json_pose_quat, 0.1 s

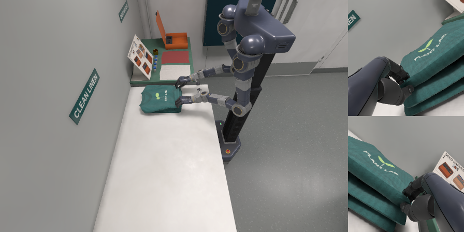R 429 -186 60, 54 4 -84, 84 6 54, 2, tips 14 43 123, 22 60 126, 3 60 127, -12 52 122, -28 53 110. L 432 28 59, 54 -5 -84, -84 9 -54, 2, tips 20 -44 122, 22 -61 126, 4 -59 125, -12 -53 121, -27 -55 109. Base. Camera 439 927 1030, 3 -63 -78, -100 2 -5
{"right": {"position": [0.429, -0.186, 0.060], "rotation": [0.193, 0.654, 0.702, 0.205], "gripper": 0.002, "thumb": [0.014, 0.043, 0.123], "index": [0.022, 0.060, 0.126], "middle": [0.003, 0.060, 0.127], "ring": [-0.012, 0.052, 0.122], "little": [-0.028, 0.053, 0.110]}, "left": {"position": [0.432, 0.028, 0.059], "rotation": [0.190, -0.642, 0.713, -0.208], "gripper": 0.002, "thumb": [0.020, -0.044, 0.122], "index": [0.022, -0.061, 0.126], "middle": [0.004, -0.059, 0.125], "ring": [-0.012, -0.053, 0.121], "little": [-0.027, -0.055, 0.109]}, "base": [0.000, 0.000, 0.000]}

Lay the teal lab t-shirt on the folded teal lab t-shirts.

{"right": {"position": [0.425, -0.186, 0.060], "rotation": [0.185, 0.657, 0.705, 0.196], "gripper": 0.000, "thumb": [0.018, 0.068, 0.110], "index": [0.020, 0.040, 0.118], "middle": [0.004, 0.049, 0.121], "ring": [-0.012, 0.051, 0.122]}, "left": {"position": [0.429, 0.028, 0.060], "rotation": [0.180, -0.645, 0.715, -0.201], "gripper": 0.000, "thumb": [0.019, -0.066, 0.111], "index": [0.020, -0.041, 0.118], "middle": [0.004, -0.051, 0.122], "ring": [-0.012, -0.053, 0.122], "little": [-0.027, -0.054, 0.109]}}
